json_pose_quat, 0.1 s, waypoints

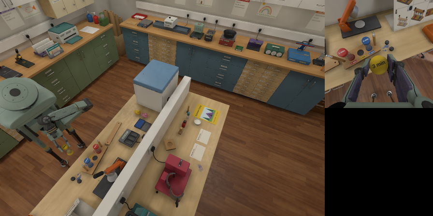R 518 -51 235, 56 -15 -81, -26 -96 0, 42. Base. Camera 1439 -125 1384, -34 54 -77, 84 54 1
{"arm": {"position": [0.518, -0.051, 0.235], "rotation": [0.041, 0.943, -0.126, 0.304], "gripper": 0.042}, "base": [0.000, 0.000, 0.000]}

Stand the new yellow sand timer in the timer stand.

{"arm": {"position": [0.519, -0.051, 0.236], "rotation": [0.040, 0.944, -0.119, 0.306], "gripper": 0.032}, "base": [0.019, -0.018, 0.073]}
